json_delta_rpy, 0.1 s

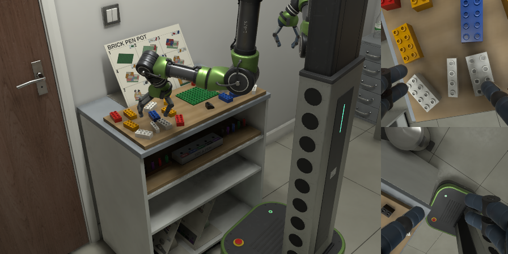R 286 -395 205, 0 0 -100, -87 -50 0, 46, tips 0 -32 145, 12 31 147, -12 31 147. L 450 315 95, 32 10 -94, -49 -83 -25, 84, tips 0 51 146, 12 -50 147, -12 -50 146. Base. Camera -683 1331 930, 58 -63 -51, -75 -66 -3

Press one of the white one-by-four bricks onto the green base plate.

{"right": {"grip": 0.37}, "left": {"position": {"x": -0.5, "y": 0.3, "z": -0.4}, "rotation": {"roll": -2.5, "pitch": 1.9, "yaw": 9.4}}}
